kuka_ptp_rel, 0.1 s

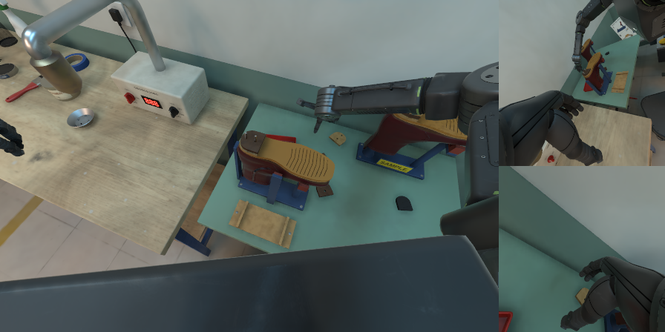R joints 89 43 -124 89 46 -62 112, 578 -307 104, 1 0 -100, 74 -67 1, 66, tips 13 0 105, 20 79 106, 5 79 105, -8 34 56, -18 33 50. L joints 55 118 -43 123 141 -70 -55, 304 361 411, 0 0 -100, -46 89 0, 66, tips 13 0 105, 18 -79 105, 3 -79 105, -10 -79 102, -23 -79 90. Torso joints 860. Base. Head -5 61. Camera 118 -6 662, 49 -5 -87, -10 -100 0

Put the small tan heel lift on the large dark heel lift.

R: PTP_REL {A1 -1.93, A2 0.13, A3 0.63, A4 -3.48, A5 0.53, A6 1.11, A7 0.18}
R: GRIP(66.7)
L: GRIP(66.6)
